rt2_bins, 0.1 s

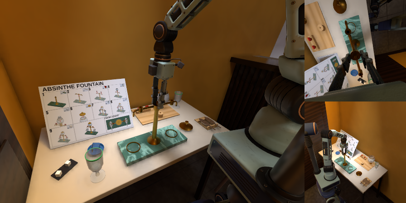R 350 262 252, 0 2 -100, -97 -23 -1, 37. Base. Camera -164 459 535, 84 -28 -46, -29 -96 6

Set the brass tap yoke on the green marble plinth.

0 128 129 127 128 128 128 255 128 128 128
